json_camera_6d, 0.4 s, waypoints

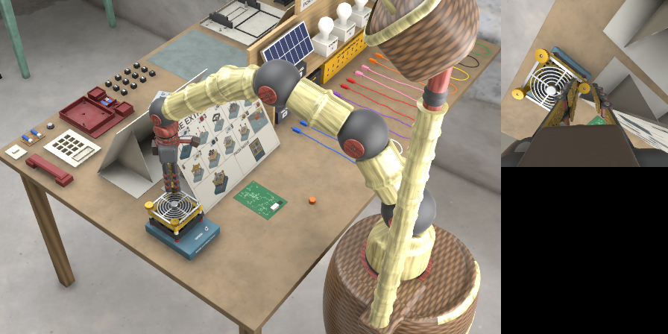R -237 45 1927, 0 71 70, -6 -70 71, 31. Base. Camera 2323, 0 -71 -70
{"arm": {"position": [-0.237, 0.045, 1.927], "rotation": [-0.998, 0.043, -0.038, -0.058, -0.704, 0.708], "gripper": 0.031}, "base": [0.000, 0.000, 0.000]}

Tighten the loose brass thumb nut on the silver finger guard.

{"arm": {"position": [-0.238, 0.046, 1.928], "rotation": [-0.634, 0.547, -0.546, -0.773, -0.445, 0.451], "gripper": 0.031}, "base": [0.000, 0.000, 0.000]}
